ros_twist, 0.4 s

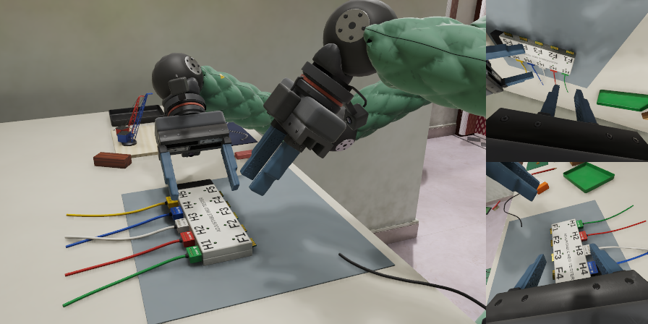R 970 -216 59, 14 76 -64, 98 -18 0, 84. L 954 -88 122, 56 -22 -80, 22 97 -11, 30. Camera 1218 360 362, -44 -81 -39, -87 49 -2

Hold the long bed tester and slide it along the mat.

right_twist: {linear: {x: -0.001, y: 0.004, z: -0.051}, angular: {x: 0.00, y: 0.00, z: 0.00}}
right_gripper: {position: 0.084}
left_twist: {linear: {x: 0.000, y: 0.000, z: 0.000}, angular: {x: 0.00, y: 0.00, z: 0.00}}
left_gripper: {position: 0.030}
